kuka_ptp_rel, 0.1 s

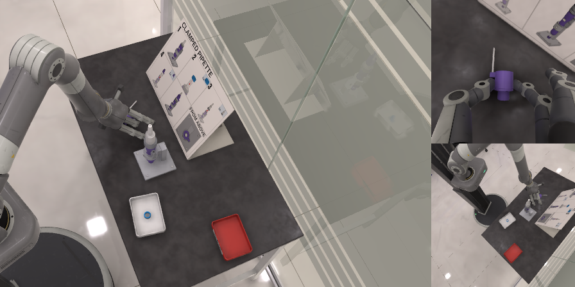R joints -19 53 1 113 34 -21 70, 636 168 26, 51 3 -86, 23 -97 10, 32, tips 0 -27 175, 30 95 176, 0 28 178, -30 95 176. Torso joints 812. Camera 128 -599 1555, 39 27 -88, 72 -69 11

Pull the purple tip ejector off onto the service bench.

PTP_REL {A1 0.02, A2 -0.06, A3 0.03, A4 0.08, A5 -0.01, A6 -0.05, A7 0.03}
GRIP(19.1)
SET_thumb({thumb_x 0.0, thumb_y -5.8, thumb_z 1.4})
SET_middle({middle_x 0.0, middle_y 9.3, middle_z 2.6})
SET_ring({ring_x 0.0, ring_y 1.4, ring_z 0.1})
